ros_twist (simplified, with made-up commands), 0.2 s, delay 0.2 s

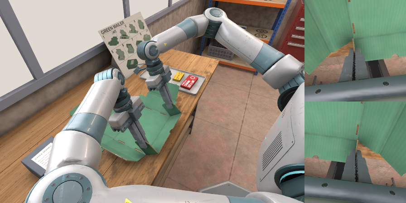R 507 -84 71, -42 0 -91, 1 -100 0, 3. L 504 146 71, -41 -1 -91, 2 -100 0, 3. Base. Camera 294 458 606, 37 -65 -66, -87 -49 0

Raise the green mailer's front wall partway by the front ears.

right_twist: {linear: {x: 0.002, y: 0.000, z: -0.001}, angular: {x: 0.00, y: 0.00, z: 0.00}}
right_gripper: {position: 0.024}
left_twist: {linear: {x: 0.000, y: 0.000, z: 0.000}, angular: {x: 0.00, y: -0.02, z: 0.00}}
left_gripper: {position: 0.029}
cmd_vel: {linear: {x: 0.000, y: 0.000}, angular: {z: 0.00}}
